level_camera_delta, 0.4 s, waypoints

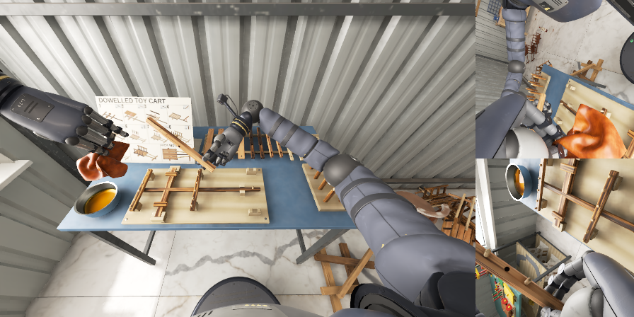R -92 323 298, -41 -15 -90, -47 88 7, 12, tips 15 33 124, 24 60 125, 6 60 125, -10 43 56, -22 42 51. L -298 239 257, 9 91 40, -94 -6 34, 0, tips 16 -38 125, 22 -51 126, 5 -49 125, -12 -46 122, -28 -88 110. Base. Camera 580, 0 73 69, 100 0 0

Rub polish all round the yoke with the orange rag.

R500500500500500500489t501519493i498490496m499490495r500499500l500500500 L575443508514526502500t503470486i497519491m500508496r500500500l500499500 B500500500
